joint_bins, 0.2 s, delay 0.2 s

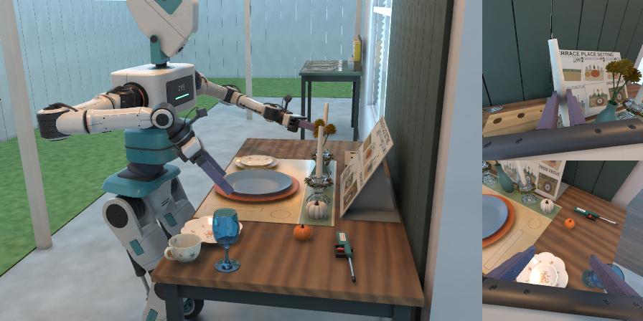R joints 81 93 -78 116 -81 55 -11, 470 -367 199, 52 33 -79, 53 -85 0, 128. L joints 20 70 -36 110 -10 -18 -88, 614 330 185, 96 -22 -19, -18 -96 21, 18. Torso joints 331. Base. Camera 1002 -1555 679, -36 88 -31, 93 37 -3

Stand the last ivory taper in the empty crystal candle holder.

128 128 128 128 128 128 128 255 133 128 121 131 128 121 120 0 128 128 128 128
